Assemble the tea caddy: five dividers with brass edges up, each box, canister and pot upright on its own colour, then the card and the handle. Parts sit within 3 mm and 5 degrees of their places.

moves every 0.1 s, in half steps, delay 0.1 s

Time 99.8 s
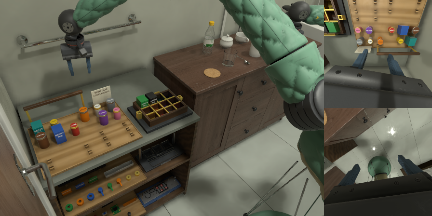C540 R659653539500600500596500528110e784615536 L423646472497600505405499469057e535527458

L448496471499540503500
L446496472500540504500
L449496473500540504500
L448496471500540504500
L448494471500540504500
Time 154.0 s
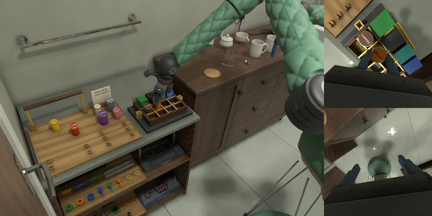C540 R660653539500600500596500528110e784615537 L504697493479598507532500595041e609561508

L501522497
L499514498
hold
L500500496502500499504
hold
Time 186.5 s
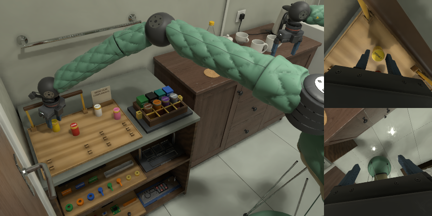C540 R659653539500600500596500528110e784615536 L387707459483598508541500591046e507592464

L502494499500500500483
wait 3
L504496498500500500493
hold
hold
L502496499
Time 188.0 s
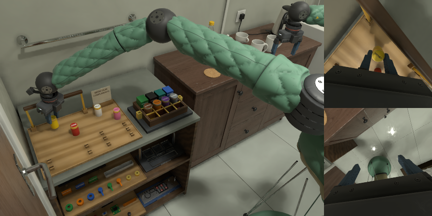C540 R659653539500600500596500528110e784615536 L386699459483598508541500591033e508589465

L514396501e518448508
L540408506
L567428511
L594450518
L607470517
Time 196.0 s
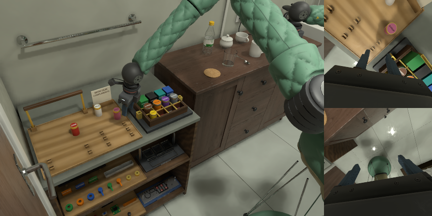C540 R659653539500600500596500528110e784615536 L467694468483598507541500591046e565556496

L394498469e425546479
L395496470e425546475
L395496470
L398496471
L397496469
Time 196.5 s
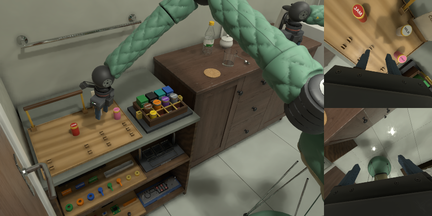C540 R659653539500600500596500528110e784615537 L439694461483598508541500591046e544564489

L401496472
L408498473e435550465
L429506477
L451516485
L476520493
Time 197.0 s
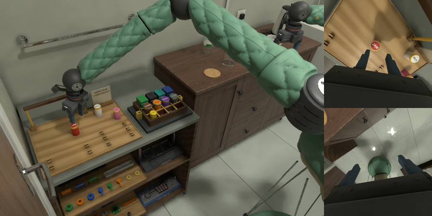C540 R659653539500600500596500528110e784615536 L412695455483598508541500591046e525576479

L494518497
hold
L504500498
hold
hold
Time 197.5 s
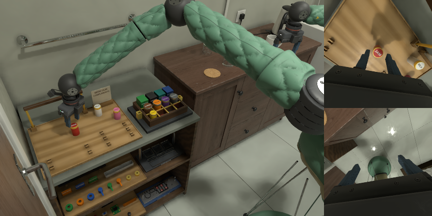C540 R659653539500600500596500528110e784615536 L410699454483598508541500591046e524578478

hold
L502496499
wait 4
L504494500
L506492499
hold
hold
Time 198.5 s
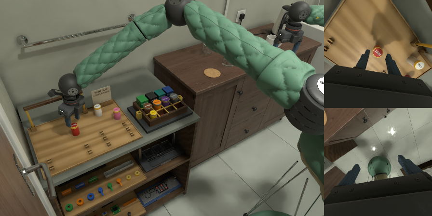C540 R659653539500600500596500528110e784615536 L411699454483598508541500591046e524578478

hold
L502504499
L503514501501502502500
L503526501
L502532499
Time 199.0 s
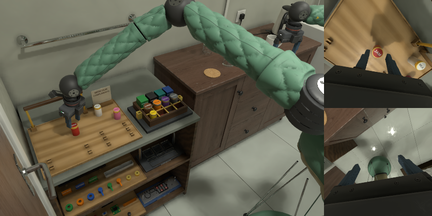C540 R659653539500600500596500528110e784615536 L411701454482598508541500591046e524579478

L502526499
L502514499
L502504499
hold
hold
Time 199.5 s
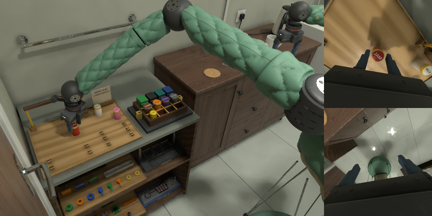C540 R659653539500600500596500528110e784615536 L411707455482598508542500591046e522583478

L502494499500500500483
hold
hold
L504496498500500500493
hold
hold
L502496499500500500504
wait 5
L502484499
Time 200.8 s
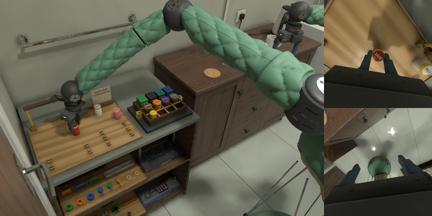C540 R659653539500600500596500528110e784615536 L411707455483598508542500591033e522583478

L502466499
L502436499e513478507
L506412499e520460507
L523398506e536448517
L545402512e551448527
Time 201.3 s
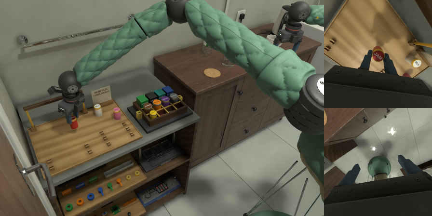C540 R659653539500600500596500528110e784615536 L412691455482598508542500591033e527572479

L570422521e566450537
L589444527e578456544
L603464531e585464547
L608478532e587472546
L611488533499500498500e587478544
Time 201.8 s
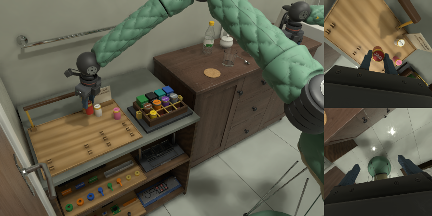C540 R659653539500600500596500528110e784615536 L432678461482598508541500591033e543559486

L611494533e588482541
L613496532e593486541
L614496534e592486536
L614496534e596490534
L611496533e594492531
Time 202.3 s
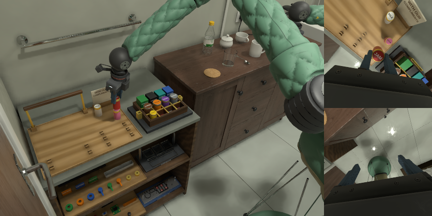C540 R659653539500600500596500528110e784615537 L461677469482598508541500591033e566550494

L611498533e598494529
L611498533e600496525
L610504531e598502522
L607508533e597506520
L604522532e590514519
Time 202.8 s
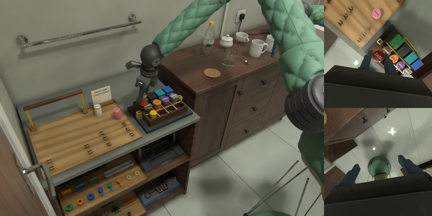C540 R660653539500600500596500528110e784615537 L490678478482598508541500591033e592545499

L598536529
L572550520501500497500
L545554512
L521546505
L507532501
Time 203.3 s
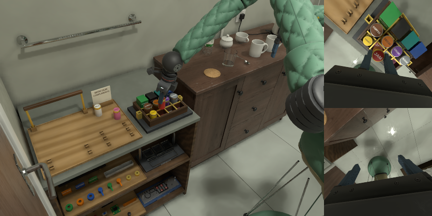C540 R660653539500600500596500528110e784615537 L510689484483598507541500591033e609550503

L501512497
hold
hold
hold
hold
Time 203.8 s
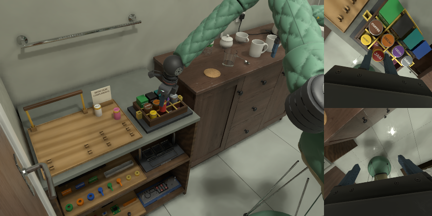C540 R660653539500600500596500528110e784615536 L510692484483598508541500591033e609552504

hold
hold
hold
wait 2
L498500496
L495502496
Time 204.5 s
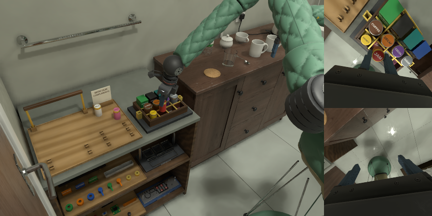C540 R660653539500600500596500528110e784615537 L510692484483598508541500591033e609553504

hold
hold
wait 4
L497506499
L497514499
L497518499
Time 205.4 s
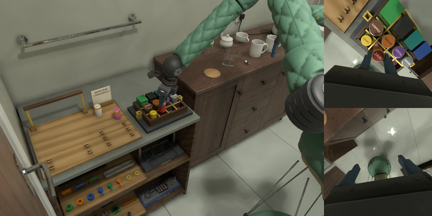C540 R660653539500600500596500528110e784615537 L510693484483598508541500591033e608553505

L498518496
L498522496e486522508
L501528497
L501532497
L500532496
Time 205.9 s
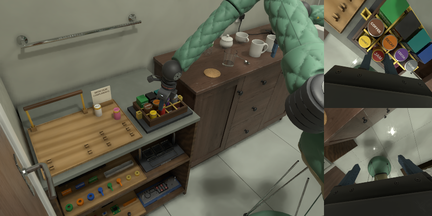C540 R660653539500600500596500528110e784615537 L510699484483598508541500591033e605557506

L498522496
L499512498
hold
hold
L498502496
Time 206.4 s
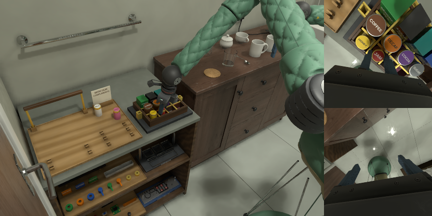C540 R660653539500600500596500528110e784615537 L510704484483598508541500591033e604562508

hold
hold
L499498498
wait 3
L499500498500500500510
L499500498500500500506
hold
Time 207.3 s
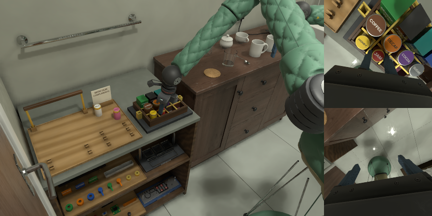C540 R660653539500600500596500528110e784615537 L510704484483598507541500591037e604562508

hold
L500498496
hold
hold
hold
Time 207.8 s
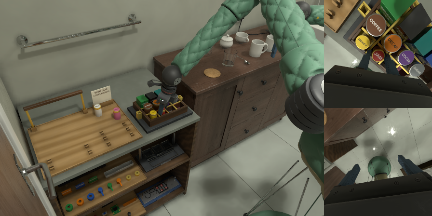C540 R660653539500600500596500528110e784615537 L510704484483598508541500591039e604562508

L499488498
L496474497
L496454497
L491440496
L470442498
L443456499499500498507e461486491
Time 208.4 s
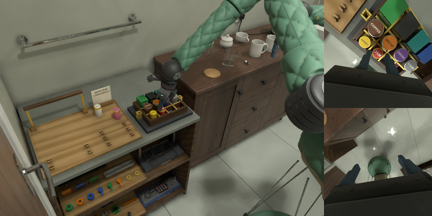C540 R660653539500600500596500528110e784615537 L508694484483598508541500591039e606554505

L413478499e434506495
L394492501500500500500e419522498
L387500502e418534499
L390498503e419536498
L391496500501500502500e420540495
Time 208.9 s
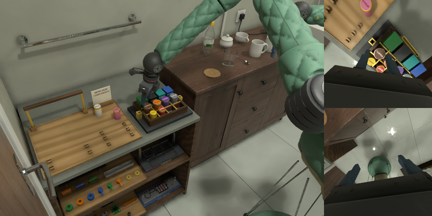C540 R659653539500600500596500528110e784615537 L487690485484598507541500591046e590555503

L389496501e419544494
L389498501e420546491
L392498502501500502500
L390498503
L387498502
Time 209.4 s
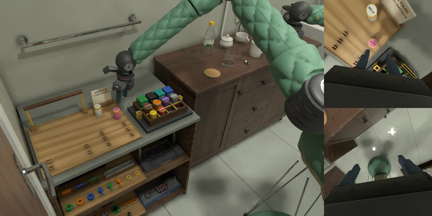C540 R659653539500600500596500528110e784615536 L455690487483598507541500591046e565565500

L394504501
L405510501e428556480
L430524501
L457534500
L484534500
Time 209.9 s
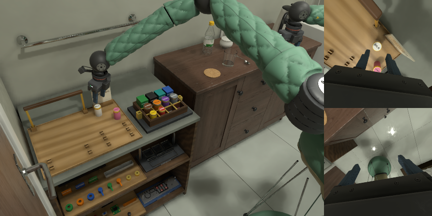C540 R659653539500600500596500528110e784615536 L431694488484598507541500591046e548576495

L497522499
L502508499
L504500498501500502500
hold
hold
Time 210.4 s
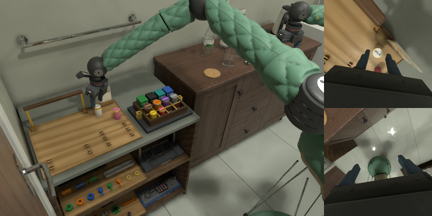C540 R659653539500600500596500528110e784615536 L430699488483598508541500591046e547579495

hold
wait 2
L504494500
L504492500
hold
hold
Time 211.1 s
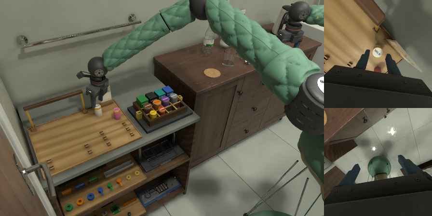C540 R659653539500600500596500528110e784615536 L430699488483598508541500591046e547579495

L504496498
hold
L502500499
L500508500
L499520498
L501530497
L501532497
